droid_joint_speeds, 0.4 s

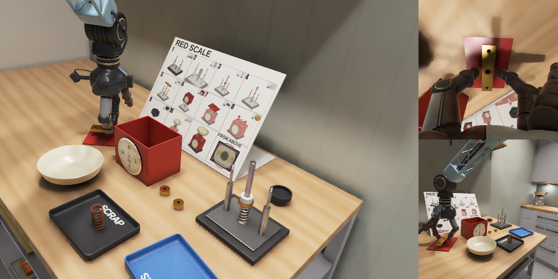R joints 11 51 15 86 -15 43 -11, 827 -10 47, 3 2 -100, 94 35 3, 38, tips 0 -32 176, 30 125 157, 0 29 178, -30 123 159. Torso joints 516. Camera 72 -541 514, 84 25 -49, 34 -94 9

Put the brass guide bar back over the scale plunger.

[-0.01, 0.04, -0.01, -0.01, -0.01, -0.03, 0.00, 0.94, 0.000, 0.025, 0.000, 0.000, 0.000, 0.000, 0.000, -0.026, -0.002, 0.000, -0.003, 0.001, 0.000]
